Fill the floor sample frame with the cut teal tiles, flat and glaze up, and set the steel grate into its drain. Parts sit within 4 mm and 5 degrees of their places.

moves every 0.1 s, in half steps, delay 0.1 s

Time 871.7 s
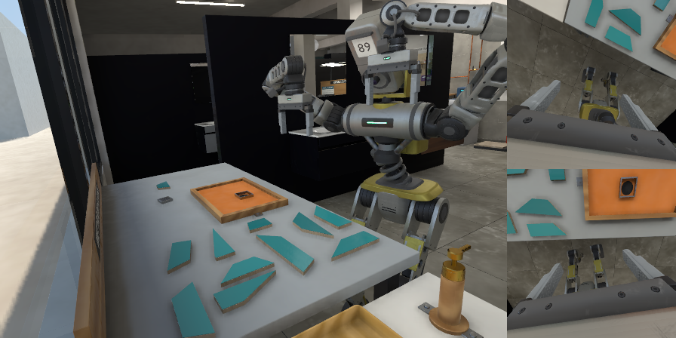C515 R532537498500600500438500579110e522494569 L590516453500600500438500579110e655480429

hold
B501500497
B505500488
B511500476
B517499464
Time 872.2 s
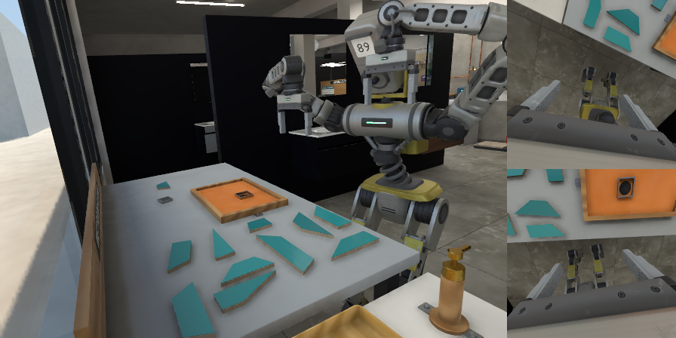C515 R531537500500600500440500580110e522494570 L588516454500600500440500580110e653480428

B522499454
R498500501 B526499444
R499500503 L498500501 B529499436
B532498430
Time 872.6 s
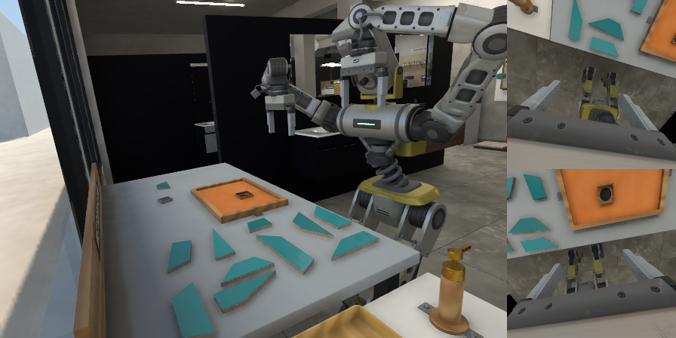C515 R519537509500600500453500588110e520494579 L568516455500600500453500588110e632480420

L497500502 B534497426
R498500501 B535497423
B535497422
B535498423
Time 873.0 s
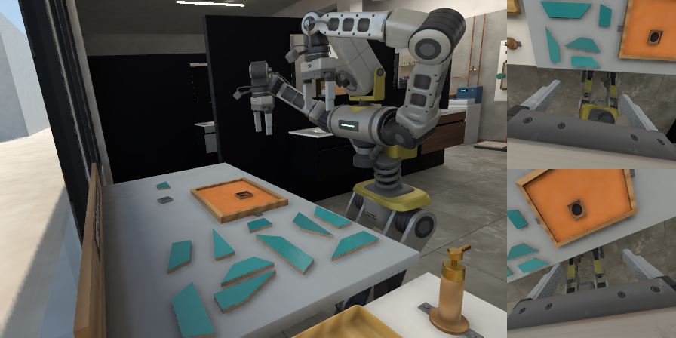C515 R504537527500600500474500596110e521494594 L540516462500600500474500596110e595480415

B534498426
B531498431
B528498438
B524499446
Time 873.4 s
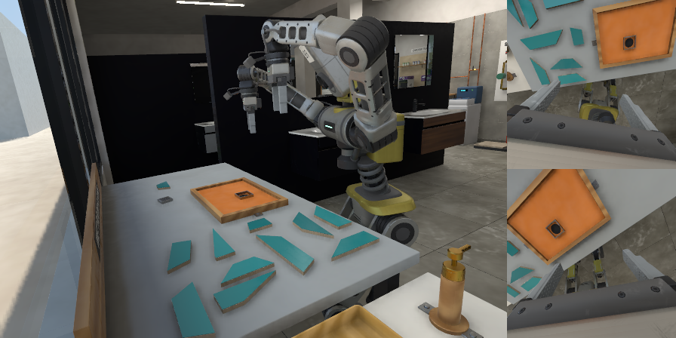C515 R495538544500600500493500600110e526494608 L518516474500600500493500600110e558480417

L502500499 B520499456
R501500497 B515499467
B510500478
B505500490
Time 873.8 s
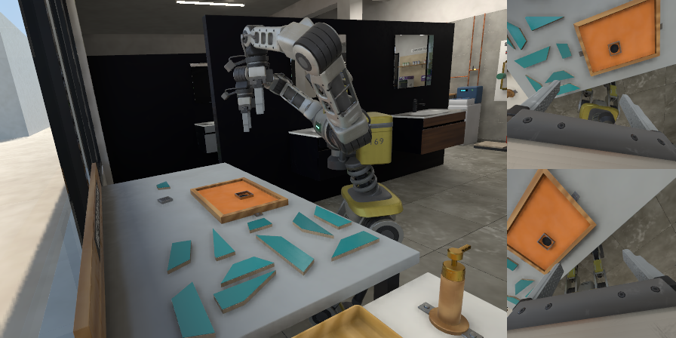C515 R490538558500600500508500600110e530494616 L503516485500600500508500600110e536480423

R501500497 L502500496
hold
hold
hold
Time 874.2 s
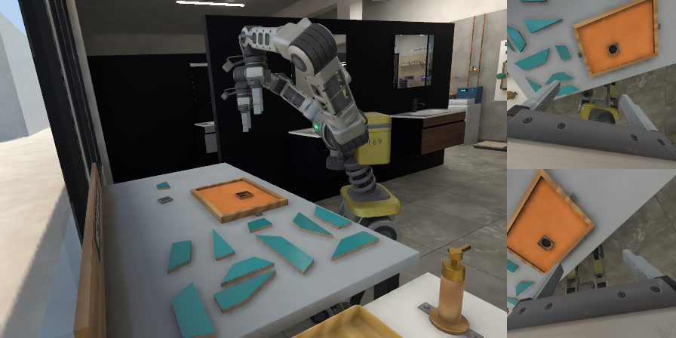C515 R490538558500600500508500600110e530494617 L502516486500600500508500600110e533480423

R507500503 L497506495500502500460
R519500504 L494516487500506500460
R543500508 L486540468500514500465
R565500512 L478562448500522500500
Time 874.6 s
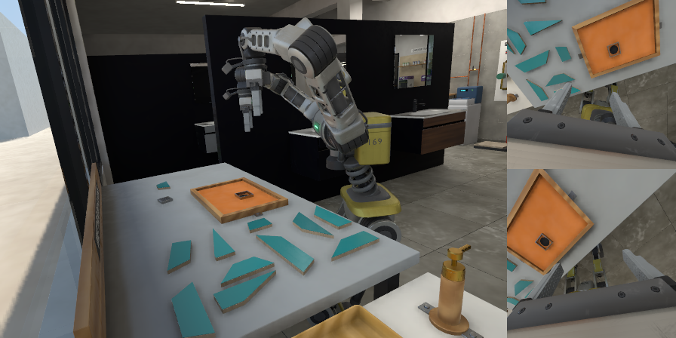C515 R493538559500600500508500600110e531494618 L501518484500600500512500599070e533481422

R575500516 L468576425500530500500
R573500517e542502532 L462582413500536500500e504570433
R553500511e533498521 L460586407500538500500e512574437
R529500507 L460586407500538500500e515576442
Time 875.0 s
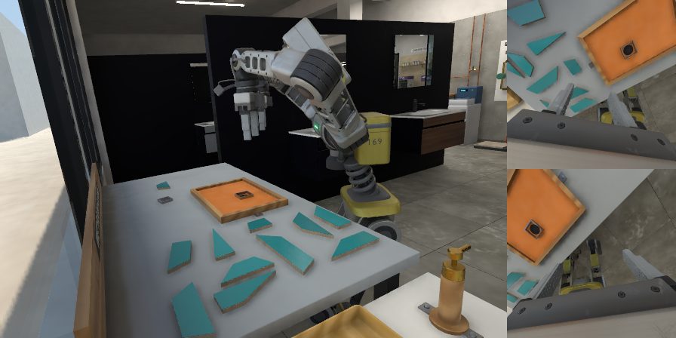C515 R507538562500600500508500600110e539495625 L495533470500600500531500595064e531494410

R509500503 L459586405498540501500
L460584407498540501500
L460584407498540501500
L459586405498540501500
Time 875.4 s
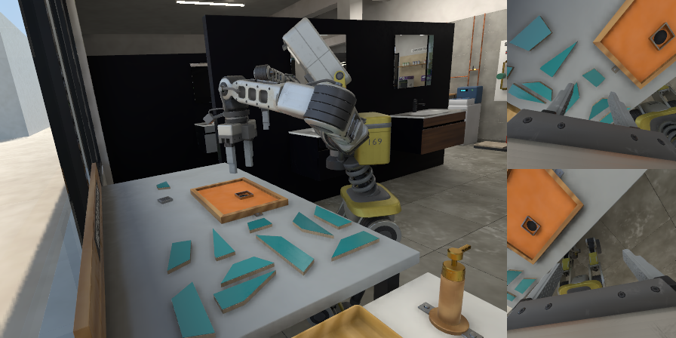C515 R510538563500600500508500600110e542495627 L485554447500600501560500580064e535511398

L457586406500540500500
L458584408500538500500e519534485
L461584411498536501500e512530490
L463582419498534501500e503532493
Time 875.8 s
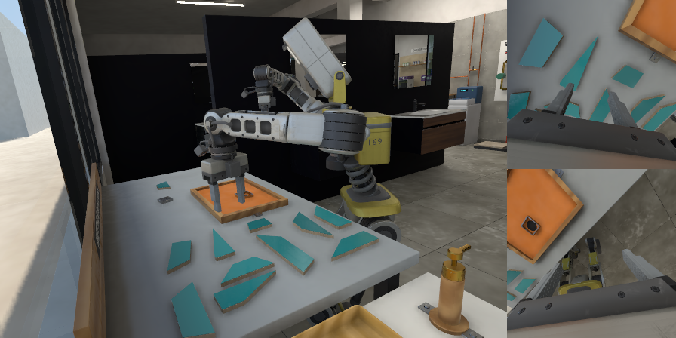C515 R510538563500600500508500600110e542495627 L478570429501600501579499562064e540522393

L473578437498528501500
L480568458499518503500
L487546480499508503500
L494524494
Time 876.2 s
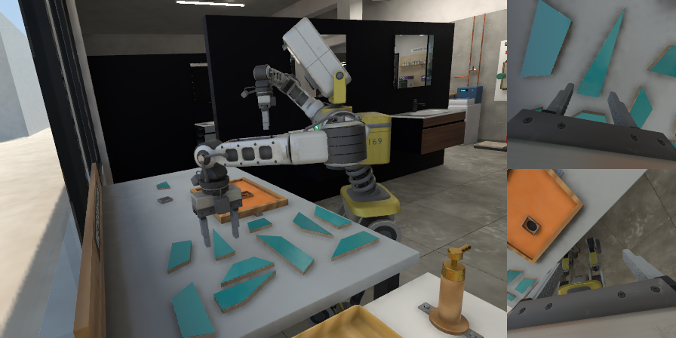C515 R510538563500600500508500600110e542495627 L472587415500600500589500545064e540527392

L497508499
L500502500500500500500
hold
hold
L504502495
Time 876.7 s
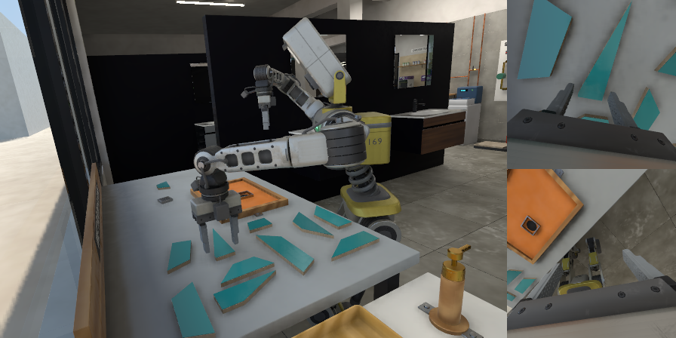C515 R510538563500600500508500600110e542495627 L471590414500600500590500544064e539528392

L508504487500498500500
L510506482500496500500
L510506482500496500500
L506512491
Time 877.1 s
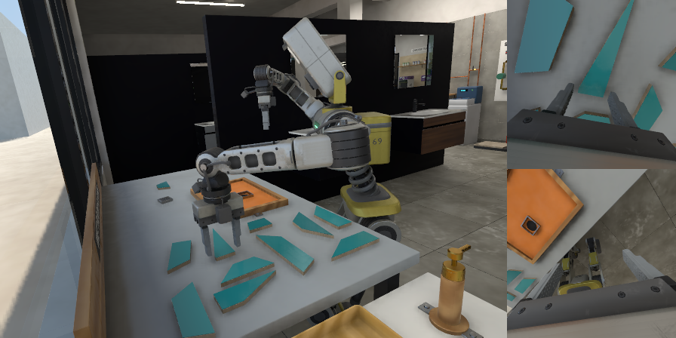C515 R510538563500600500508500600110e542495627 L473591412500600500589500545064e541529392

L503516498500498500493
L500512500
L500506500500500500500
hold
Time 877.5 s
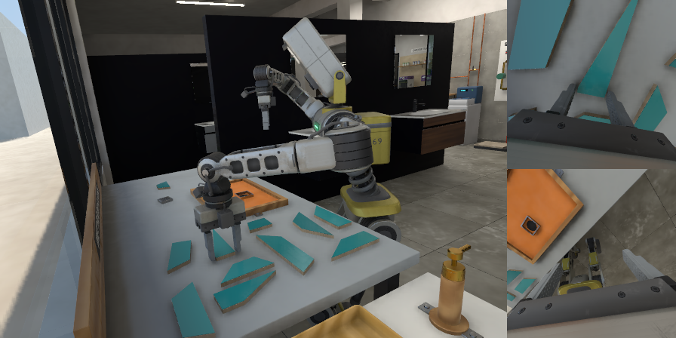C515 R510538563500600500508500600110e542495627 L473594411500600500589500546057e542530391

L500500500500500500483
hold
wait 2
L500496500
L500484500
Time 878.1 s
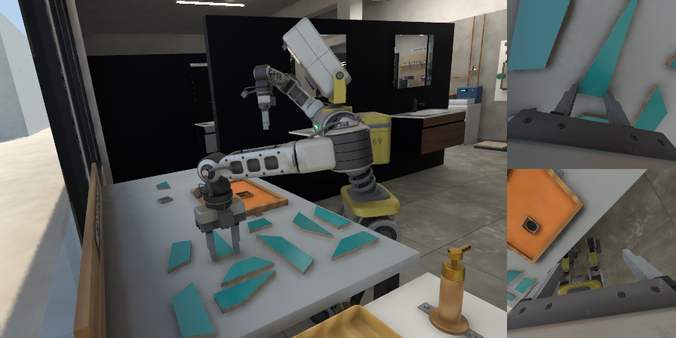C515 R510538563500600500508500600110e542495627 L473594411500600500589500546049e542530391

L498468501
L499452503
L501444509
L506454532
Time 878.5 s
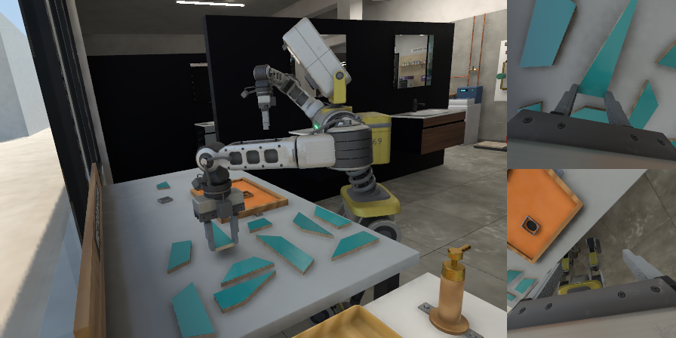C515 R510538563500600500508500600110e542495627 L473586411500600500589500546049e543529391

L510472558
L515488588500502500500
L520496614
L523500626e458472520
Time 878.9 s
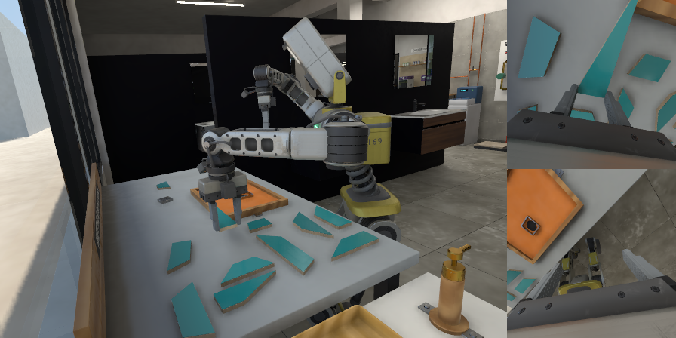C515 R510538563500600500508500600110e542495627 L476581426500600499589500546049e541527392

L522500629e446462531
L523500631
L523500631
L523500631
